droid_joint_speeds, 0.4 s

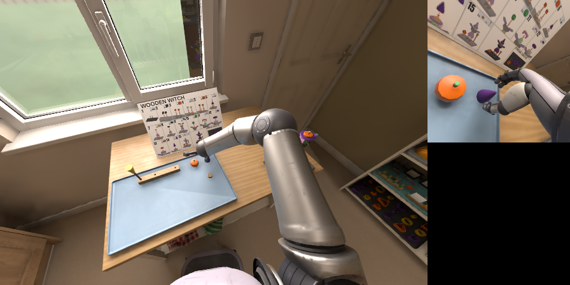R joints 112 6 32 89 -111 -41 114, 574 -34 52, 0 0 -100, 97 -25 0, 46, tips 13 10 104, 20 68 105, 5 69 105, -8 34 55. Torso joints 768. Base. Head -7 49. Camera 129 -11 658, 66 -8 -75, -13 -99 0

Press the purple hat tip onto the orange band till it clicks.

[-0.12, -0.04, -0.04, -0.08, -0.13, 0.04, 0.11, 0.43, 0.000, 0.000, 0.000, 0.000, 0.000, 0.000, 0.000, 0.000, 0.000, 0.000, 0.000, 0.000, 0.000, 0.000, 0.000, 0.000, 0.00, 0.00]
